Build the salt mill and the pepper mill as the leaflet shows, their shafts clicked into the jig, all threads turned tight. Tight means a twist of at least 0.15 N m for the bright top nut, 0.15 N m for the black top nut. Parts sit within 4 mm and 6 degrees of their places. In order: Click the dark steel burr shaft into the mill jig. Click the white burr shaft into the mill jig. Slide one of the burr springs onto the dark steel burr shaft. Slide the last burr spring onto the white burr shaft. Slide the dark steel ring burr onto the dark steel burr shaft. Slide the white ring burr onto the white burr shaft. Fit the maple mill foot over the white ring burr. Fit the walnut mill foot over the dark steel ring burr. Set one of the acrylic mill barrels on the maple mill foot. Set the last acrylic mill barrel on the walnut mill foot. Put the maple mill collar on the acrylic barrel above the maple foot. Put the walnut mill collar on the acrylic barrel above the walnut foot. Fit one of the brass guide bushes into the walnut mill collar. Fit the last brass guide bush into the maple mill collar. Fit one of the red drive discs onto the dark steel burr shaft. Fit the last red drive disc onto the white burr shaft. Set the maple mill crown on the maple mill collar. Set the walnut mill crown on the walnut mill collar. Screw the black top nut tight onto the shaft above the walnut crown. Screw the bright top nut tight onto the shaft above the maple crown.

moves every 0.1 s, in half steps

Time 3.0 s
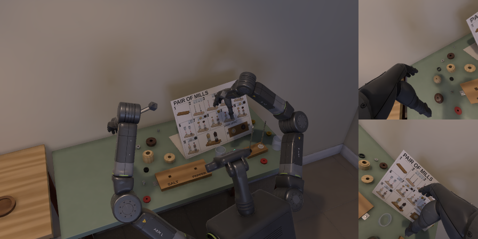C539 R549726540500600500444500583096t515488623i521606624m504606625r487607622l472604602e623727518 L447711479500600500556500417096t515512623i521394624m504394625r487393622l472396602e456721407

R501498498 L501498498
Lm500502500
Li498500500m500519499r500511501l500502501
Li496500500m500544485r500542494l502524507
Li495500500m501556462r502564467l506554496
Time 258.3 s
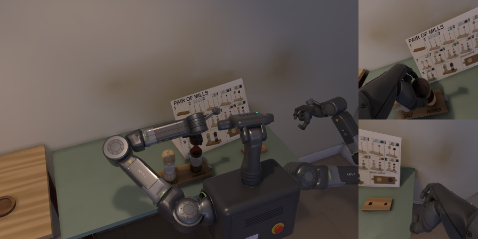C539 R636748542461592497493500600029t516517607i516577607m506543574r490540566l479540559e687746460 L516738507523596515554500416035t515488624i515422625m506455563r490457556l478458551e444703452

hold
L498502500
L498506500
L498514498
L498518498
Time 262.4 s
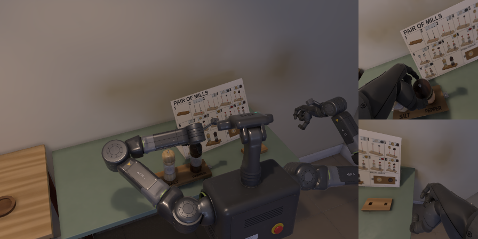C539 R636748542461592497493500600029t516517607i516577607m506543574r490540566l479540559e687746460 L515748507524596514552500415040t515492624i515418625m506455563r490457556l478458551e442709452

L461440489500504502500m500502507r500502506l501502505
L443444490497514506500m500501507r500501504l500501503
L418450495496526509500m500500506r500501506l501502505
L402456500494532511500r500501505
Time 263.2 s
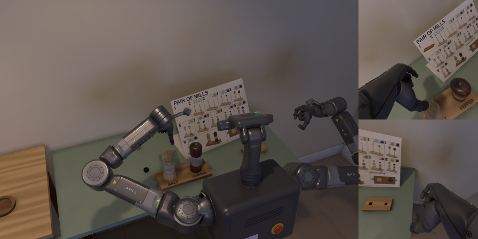C539 R636748542461592497493500600029t516517607i516577607m506543574r490540566l479540559e687746460 L486734507516599504523500403048t515496624i515410625m506457574r490460565l479461559e429711429

L405542517497538514500
L412562514500536512500
L425584509500532512500
L436598503502530511500
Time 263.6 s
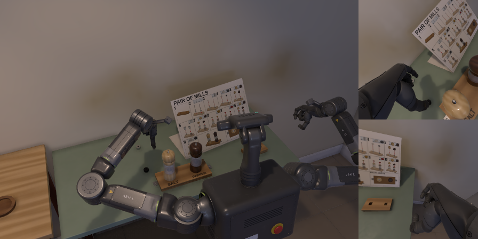C539 R636748542461592497493500600029t516517607i516577607m506543574r490540566l479540559e687747460 L469744510508600500499500400048t515496624i515410625m506457574r490460566l479461560e426720421

L448608497502526511500
L457612492502522509500
L465610490501518506500e494534466
L474602489501516506500e497528473
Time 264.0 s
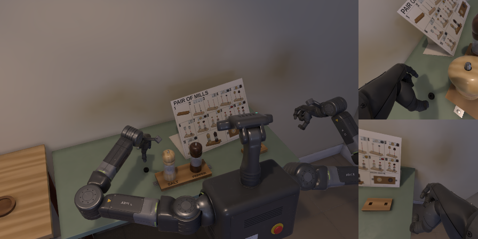C539 R636748542461592497493500600029t516517607i516577607m506543574r490540566l479540559e687747460 L460765510503600499484500401048t515496624i515410625m506457574r490460566l479461560e424728415

L479580490501512504500e498520479
L487554492502508502500
L492526497
hold
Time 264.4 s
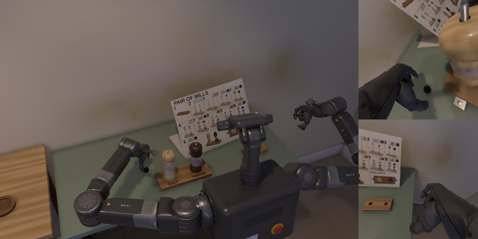C539 R636748542461592497493500600029t516517607i516577607m506543574r490540566l479540559e687747460 L457777508500600500478500402048t515496624i515410625m506457574r490460566l479461560e423731412

L498500500
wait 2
L500504500t501495500i500505500
L500510500
L500516500t500495500i500505500
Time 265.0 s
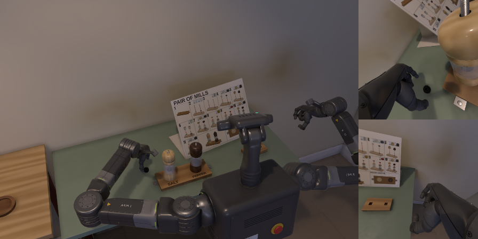C539 R636748542461592497493500600029t516517607i516577607m506543574r490540566l479540559e687747460 L457778508500600500478500402043t515493624i515414625m506457574r490460566l479461560e423732412

L500518498t500495500i500505500
L500520498i500505500
L500522500t500496500i500505500
L500524500t500497500i500505500
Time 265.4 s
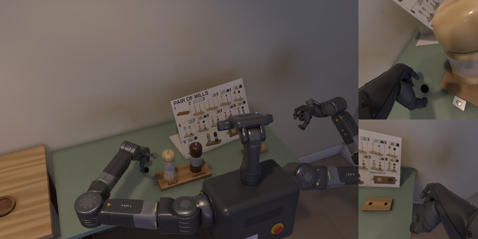C539 R636748542461592497493500600029t516517607i516577607m506543574r490540566l479540559e687747460 L457782508500600500478500402035t515488624i515420625m506457574r490460566l479461560e424733412

L500524500t500496500i500505500
L500520500i500505500
L498514500t500496500i500505500
L498510500t500496500i500505500
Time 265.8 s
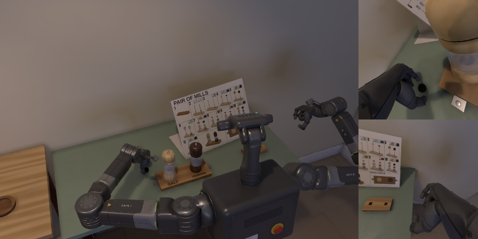C539 R636748542461592497493500600029t516517607i516577607m506543574r490540566l479540559e687747460 L457786509500600500478500402028t515484624i515426625m506457574r490460566l479461560e424735412

L498510498t500496500i500505500
L500506500t500496500i500505500
Lt500496500i500505500
L500498500t500496500i500505500
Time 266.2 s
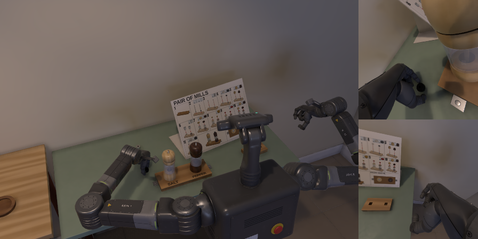C539 R636748542461592497493500600029t516517607i516577607m506543574r490540566l479540559e687747460 L457788509500600500478500402021t515480624i516431626m506457574r490460566l479461560e424735412

Lt500496500i500505500
Lt500496500i500505500
Lt500496500i500505500
Lt500495500i500506500
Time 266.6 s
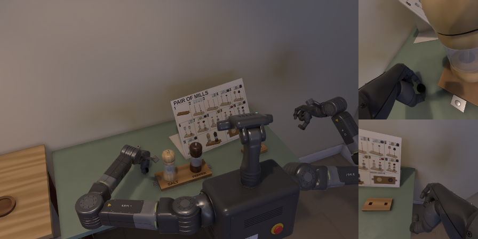C539 R636748542461592497493500600029t516517607i516577607m506543574r490540566l479540559e687747460 L457788508500600500478500402014t515475624i516437626m506457574r490460566l479461560e424735412

Li500506500
Lt500496499i500504498
Lt500492498i501508497m500500497r500500498l500499498
Lt501488497i502511496r500500497l501500497
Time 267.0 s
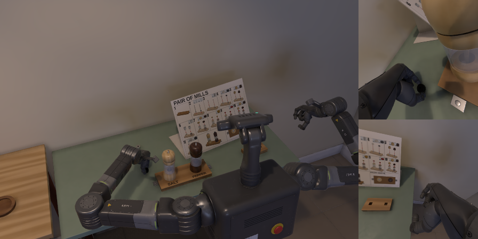C539 R636748542461592497493500600029t516517607i516577607m506543574r490540566l479540559e687747460 L457788508500600500478500402012t515474624i515439625m506456574r490460565l478461559e424735412

Lm500500497l501499497
Lt502487497i502512496m500500497r500500497l501499497
L500494500m500500497r500500497
L500486500m500500497l500500498
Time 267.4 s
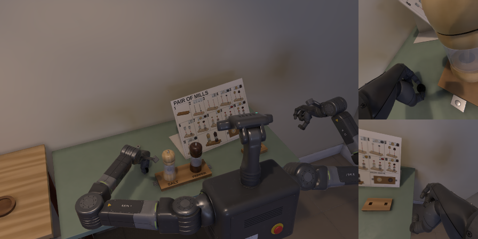C539 R636748542461592497493500600029t516517607i516577607m506543574r490540566l479540559e687747460 L457788508500600500478500402011t515474624i516440625m506456570r490460561l479460555e424735412

L502470500m500500497r500500497l500500498
L508450501500498502500
L519428506500494502500i502511497m500500497r500499497l500499498
L534408512500492500500e503468529
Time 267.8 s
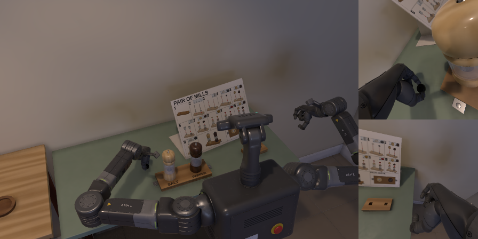C539 R636748542461592497493500600029t516517607i516577607m506543574r490540566l479540559e687747460 L459779509500600500480500402011t515474624i516440625m507456567r490460559l479460553e424733413

L548398517500488500500m500500497l500499498e505462540
L555396520500486500500t502488497m500500497r499499499e509458550
L562398519500484500500
L566398518500484500500
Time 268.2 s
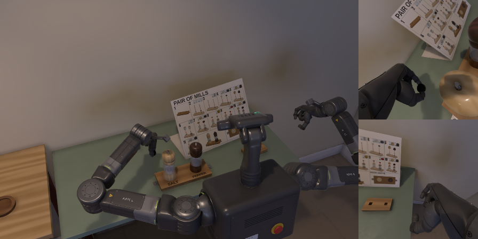C539 R636748542461592497493500600029t516517607i516577607m506543574r490540566l479540559e687746460 L469760513500600500488500401010t515473624i516440626m507456563r490458557l478459551e425725422

L570400515500484500500i501512496m500499499r500499499
L575402510500484500500
L582412505498482500500e534440567
L592420498500482500500e543432567
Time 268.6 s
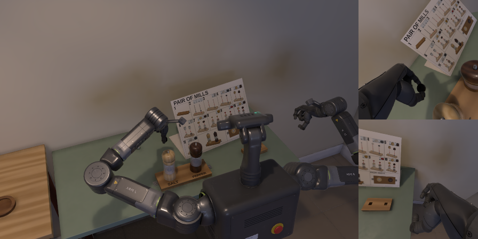C539 R636748542461592497493500600029t516517607i516577607m506543574r490540566l479540559e687746460 L483742515500600500499500400011t515473624i515440626m507455562r490458556l478459551e431715435

L599438492500482500500
L607456481500482500500
L607478473500482500500
L601498468500484500500
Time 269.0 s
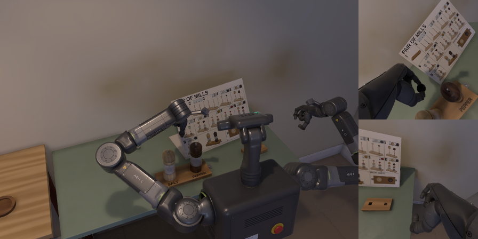C539 R637748542461592497493500600029t516517607i516577607m506543574r490540566l479540559e687747460 L503733512500600500511500401011t515473624i515440626m507455562r490458556l478459551e440705447

L585516471500488498500
L557528476500492498500
L529528487
L510522492
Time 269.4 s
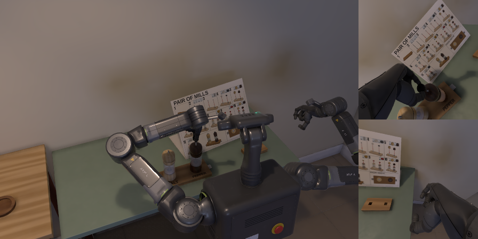C539 R637748542461592497493500600029t516517607i516577607m506543574r490540566l479540559e687747460 L516737508500600500518500402011t515473624i515440626m507455562r490458556l478459551e447702454

L500514498
hold
L498502500
hold
hold
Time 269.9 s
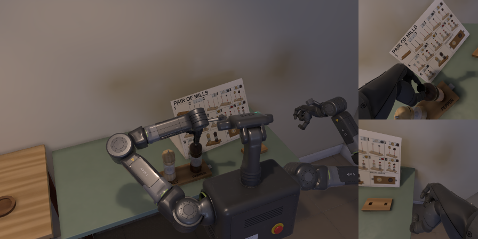C539 R636748542461592497493500600029t516517607i516577607m506543574r490540566l479540559e687747460 L516739508500600500517500402011t515473624i515440626m507455562r490458556l478459551e447703455

L498500498
L499502496
L501504496
L501508496
L500510498
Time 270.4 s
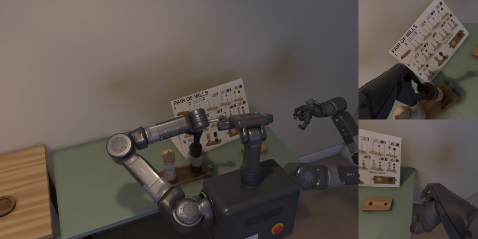C539 R636748542461592497493500600029t516517607i516577607m506543574r490540566l479540559e687747460 L517740508500600500517500402011t515473624i515440626m507455562r490458556l478459551e447704455

L498510498
L498510498
L498498498
hold
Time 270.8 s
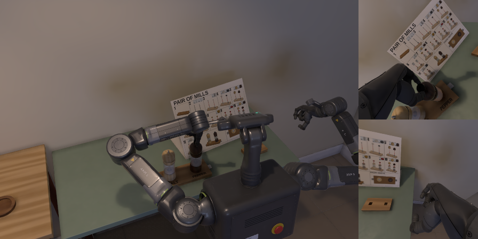C539 R636748542461592497493500600029t516517607i516577607m506543574r490540566l479540559e687747460 L517742508500600500517500402011t515473624i515440626m507455562r490458556l478459551e447705455

hold
hold
hold
hold
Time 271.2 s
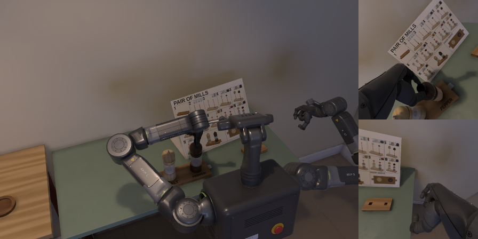C539 R637748542461592497493500600029t516517607i516577607m506543574r490540566l479540559e687747460 L517741508500600500517500402011t516473624i515440626m507455562r490458556l478459551e447704455

L496494499
L496492499
L496490499500498500500
L496492497
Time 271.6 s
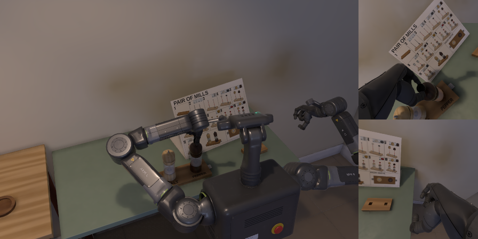C539 R636748542461592497493500600029t516517607i516577607m506543574r490540566l479540559e687747460 L516740508500600500518500402011t516473624i515440626m507455562r490458556l478459551e447704455

L498492498
hold
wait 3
L496500499
L496504497
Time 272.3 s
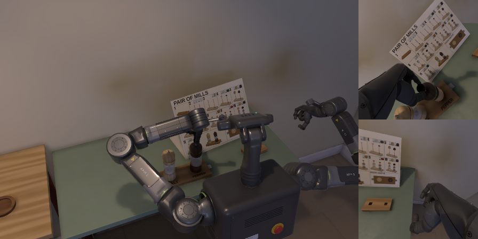C539 R636748542461592497493500600029t516517607i516577607m506543574r490540566l479540559e687747460 L516739508500600500518500402011t516473624i515440626m507455562r490458556l478459551e447703455

L496508497
L498510498
L498510500
L498508498
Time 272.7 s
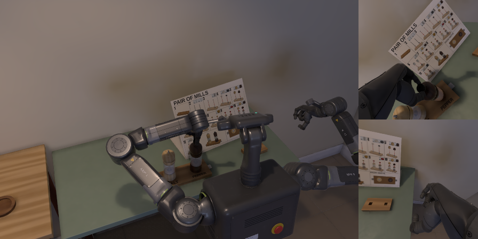C539 R636748542461592497493500600029t516517607i516577607m506543574r490540566l479540559e687747460 L516741508500600500518500402011t516473624i515440626m507455562r490458556l478459551e446704455

L498510498
L498510498
L498508498
L498504498
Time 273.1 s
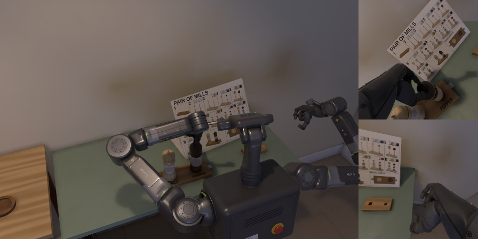C539 R636748542461592497493500600029t516517607i516577607m506543574r490540566l479540559e687747460 L516743508500600500518500402011t516473624i515440626m507455562r490458556l478459551e446706455

hold
hold
L498500498500504500500t500484496i503516494
L498500498500512500500t500483496i503517494
L498500498500534500500t500483495
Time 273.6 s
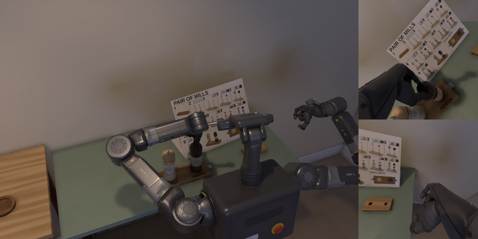C539 R637748542461592497493500600029t516517607i516577607m506543574r490540566l479540559e687747460 L516743508500600500515500401010t516473624i516440625m507455562r490458556l478459551e446706455

L498500498498560500500
L500500498498588500500
L500500498500604500500e463552469
L500500498500612498500
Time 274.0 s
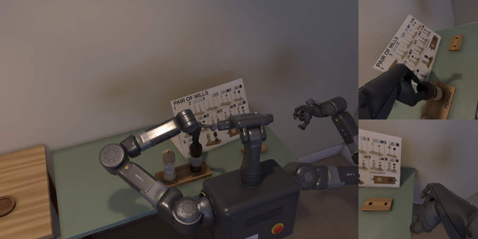C539 R636748542461592497493500600029t516517607i516577607m506543574r490540566l479540559e687747460 L517743508499600499467499406010t515472624i516440626m507455562r490458556l478459551e439714450

L498500498500614498500
L499498496500614498500
L499498496500614500500
L499498496500614500500
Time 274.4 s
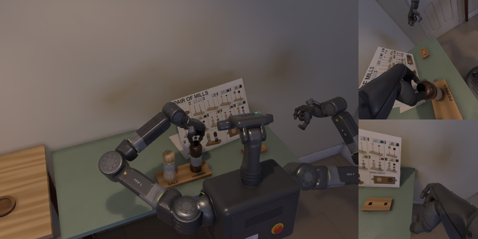C539 R637748542461592497493500600029t516517607i516577607m506543574r490540566l479540559e687747460 L517743507500600500412499453010t515472624i516439626m507455562r490458556l478459551e439723452

L499498496500614500500e548522560
L499498496500614498500
L499496496500614500500
L497498495500602500500
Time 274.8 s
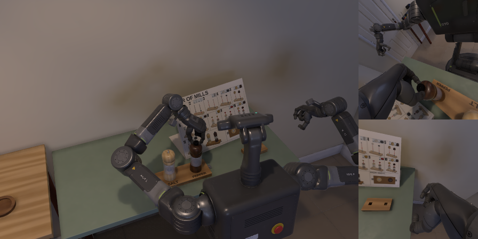C539 R636748542461592497493500600029t516517607i516577607m506543574r490540566l479540559e687747460 L517743507500600500403500525010t515472624i516439626m507455562r490458556l478459551e449727463

L497496495500584500500e555482545
L497496495500552500500
hold
hold
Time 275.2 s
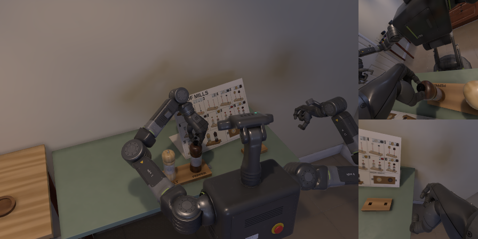C539 R637748542461592497493500600029t516517607i516577607m506543574r490540566l479540559e687747461 L517743507500600500420501560010t515472624i516439626m507455562r490458556l478459551e457725469

hold
Lt502486497i502513496m500500501
Lt501497500i501500500m499503512
Lt501513503i502480503m498496537r500501502l500500501
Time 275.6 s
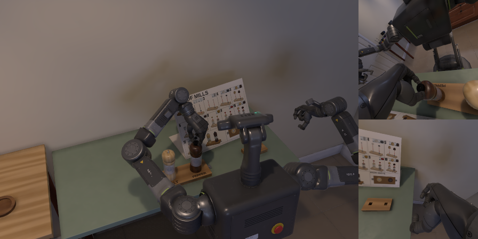C539 R636748542461592497493500600029t516517607i516577607m506543574r490540566l479540559e687747460 L517743507500600500420500560010t515472624i516438626m507456565r490458556l478459551e457725469

L498498498t499530501i504467501m498463558r500501503
Lt500537498i504466499m500439549r500502507l500501504
Li504480498m501443526r500501505l501502507
Lt501515497i502488498m501465506
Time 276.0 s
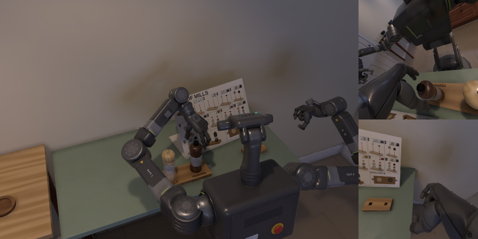C539 R636748542461592497493500600029t516517607i516577607m506543574r490540566l479540559e687747460 L517743507500600500420500560087t515506624i520403627m505406625r490460562l478460555e457725469

Li504491498m501488500r500500502
Lr500500502
Lt500495501i502498499m500500499r500500503l500500501
L498498498500498500500t500489502i500507501m500507500
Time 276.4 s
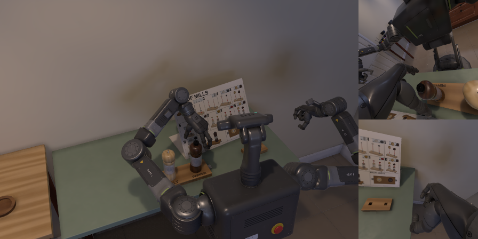C539 R636748542461592497493500600029t516517607i516577607m506543574r490540566l479540559e687747460 L517743507500600500420500560096t515511623i524395625m506394625r490460565l479461559e457725469

L498498498500494500500t500487501i500513501m500512500
L498498498500472500500t500488500i500513500m500513500
L498498498500446500500t500490500i500511500m500512500e461498468
L496498497502416500500t500489500i500511500m500512500
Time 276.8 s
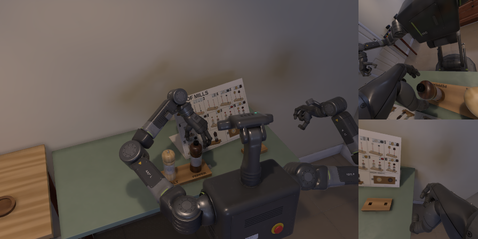C539 R637748542461592497493500600029t516517607i516577607m506543574r490540566l479540559e687747460 L517743507500600499411500546071t515496625i524411625m506409625r490460566l479461559e453725467

L496498497502396500500t500487500i500512500m500512500
L498498498502384498500t500488500i500511500m500512500e434484429
L498498498500380498500t500490500i500512500m500512500
L500496498500382498500t500491500i500505500m500511500
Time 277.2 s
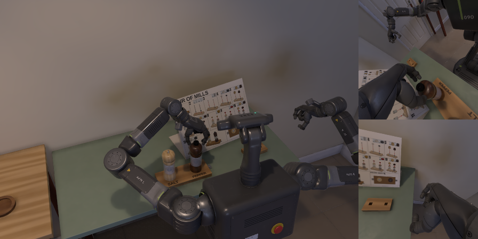C539 R636748542461592497493500600029t516517607i516577607m506543574r490540566l479540559e687746460 L517743507499600500403499476043t515482625i524425626m506423625r490460566l479461559e441722454

L501498496500386498500t500498500i500506500m500505500
L500496498500386500500t500497500i500504500m500504500
L498498498500386500500t500498499i500503499
L498498498500384500500t500498500i500502500e518432503
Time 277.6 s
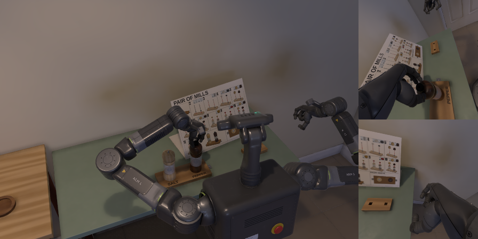C539 R636748542461592497493500600029t516517607i516577607m506543574r490540566l479540559e687746460 L517743507499600499444499417032t515477625i524431625m506430625r490460566l479461559e438714447

L498498498502382500500t500496499i500502499m500502499
L498496500502380500500t500492499i500505500m500504499r500500498l500500498
L500496500502380500500t500499500i500499500m501500500r500501500l500501500
L500498500500380500500i500498501m500499501r500500501e587434559
